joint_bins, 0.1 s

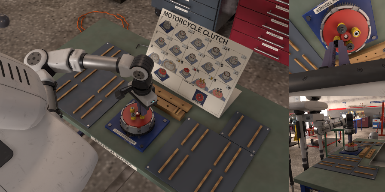R joints -62 100 73 128 72 97 -55, 599 -25 103, 0 0 -100, 23 97 0, 8. Torso joints 573. Base. Camera 34 -474 1026, 51 40 -76, 62 -79 0

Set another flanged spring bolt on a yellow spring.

128 127 128 128 129 129 169 0 128 128 128 128
